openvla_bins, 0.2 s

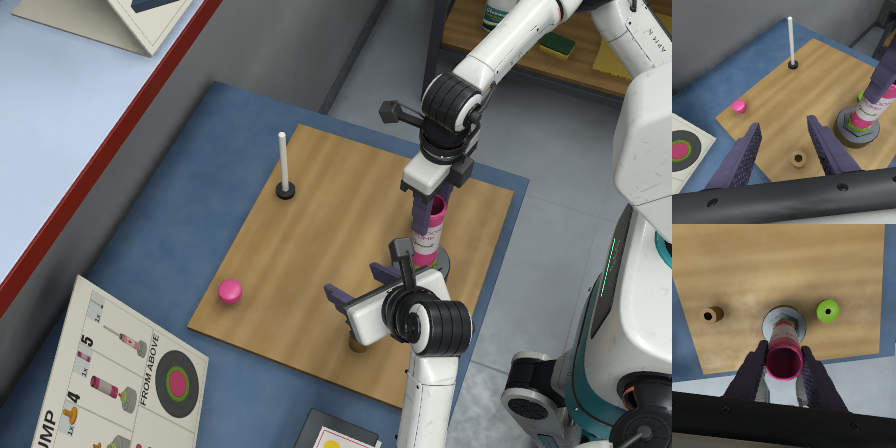R 146 -14 1254, -1 55 83, 61 -66 44, 44. L 27 84 1156, -35 -13 93, 88 -39 27, 64. Base. Camera 1239, 1 -55 -84

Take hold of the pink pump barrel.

128 128 128 127 173 196 76 128 128 128 128 128 128 127 128 128 128
